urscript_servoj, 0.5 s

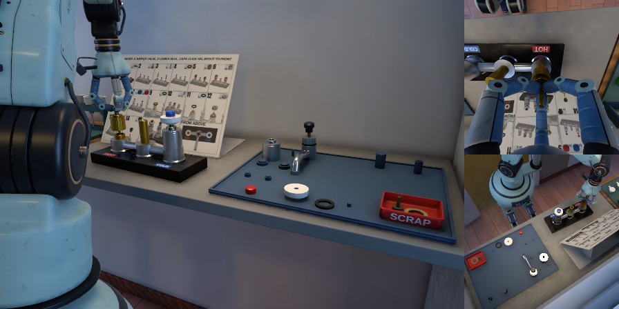R joints -38 12 99 -7 61 -17, 360 282 136, 0 0 -100, 52 86 0, 6, tips 0 -11 132, 10 5 132, -9 5 132. Torso joints 193. Base. Camera -257 -404 308, 83 46 -32, 48 -88 -2
servoj([-0.6706, 0.2152, 1.7234, -0.1279, 1.0606, -0.3029])
rq_move(245)
set_thumb([0.000, -0.011, 0.132])
set_index([0.010, 0.005, 0.132])
set_middle([-0.009, 0.005, 0.132])
set_torso([0.193])
set_base([0.000, 0.000, 0.0000])

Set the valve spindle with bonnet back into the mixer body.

servoj([-0.6633, 0.2402, 1.7567, -0.1314, 1.0021, -0.3018])
rq_move(255)
set_thumb([0.000, -0.005, 0.127])
set_index([0.000, -0.001, 0.125])
set_middle([0.001, -0.001, 0.124])
